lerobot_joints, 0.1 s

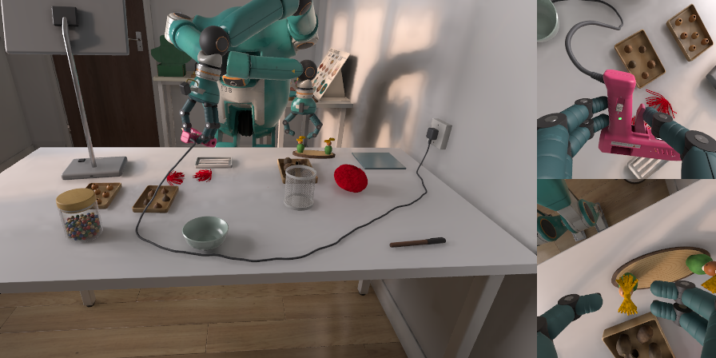R joints 101 -12 -79 74 75 -87 31, 251 249 70, 1 0 -100, 24 97 0, 48, tips 0 -33 129, 12 32 131, -12 32 130. L joints 128 25 -121 64 -42 49 -74, 601 -47 176, 13 -23 -96, -49 -86 14, 36, tips 0 27 146, 12 -27 147, -12 -27 147. Torso joints 441. Base. Camera 1417 193 452, -90 -5 -43, -7 100 3
{"right_j1.pos": 101.2, "right_j2.pos": -12.5, "right_j3.pos": -78.8, "right_j4.pos": 74.3, "right_j5.pos": 75.4, "right_j6.pos": -86.9, "right_j7.pos": 31.2, "right_grip.pos": 38, "right_thumb_x.pos": 0.0, "right_thumb_y.pos": -32.9, "right_thumb_z.pos": 129.4, "right_index_x.pos": 11.5, "right_index_y.pos": 31.8, "right_index_z.pos": 130.7, "right_middle_x.pos": -11.5, "right_middle_y.pos": 32.0, "right_middle_z.pos": 130.5, "left_j1.pos": 128.4, "left_j2.pos": 25.2, "left_j3.pos": -120.9, "left_j4.pos": 63.8, "left_j5.pos": -42.2, "left_j6.pos": 49.2, "left_j7.pos": -74.2, "left_grip.pos": 29, "left_thumb_x.pos": 0.0, "left_thumb_y.pos": 26.5, "left_thumb_z.pos": 146.0, "left_index_x.pos": 11.5, "left_index_y.pos": -26.9, "left_index_z.pos": 146.9, "left_middle_x.pos": -11.5, "left_middle_y.pos": -26.8, "left_middle_z.pos": 147.2, "t1.pos": 440.8, "forward.pos": 0.0, "left.pos": 0.0, "turn_left.pos": 0.0}

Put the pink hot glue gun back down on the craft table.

{"right_j1.pos": 101.8, "right_j2.pos": -12.3, "right_j3.pos": -78.2, "right_j4.pos": 74.6, "right_j5.pos": 76.1, "right_j6.pos": -87.4, "right_j7.pos": 40.8, "right_grip.pos": 38, "right_thumb_x.pos": 0.0, "right_thumb_y.pos": -32.7, "right_thumb_z.pos": 129.3, "right_index_x.pos": 11.5, "right_index_y.pos": 31.2, "right_index_z.pos": 130.5, "right_middle_x.pos": -11.5, "right_middle_y.pos": 32.6, "right_middle_z.pos": 131.3, "left_j1.pos": 128.2, "left_j2.pos": 25.2, "left_j3.pos": -120.8, "left_j4.pos": 63.6, "left_j5.pos": -42.1, "left_j6.pos": 49.3, "left_j7.pos": -74.3, "left_grip.pos": 17, "left_thumb_x.pos": 0.0, "left_thumb_y.pos": 16.9, "left_thumb_z.pos": 143.2, "left_index_x.pos": 11.5, "left_index_y.pos": -20.6, "left_index_z.pos": 145.7, "left_middle_x.pos": -11.5, "left_middle_y.pos": -19.7, "left_middle_z.pos": 145.6, "t1.pos": 441.2, "forward.pos": 0.1, "left.pos": 0.1, "turn_left.pos": 0.0}
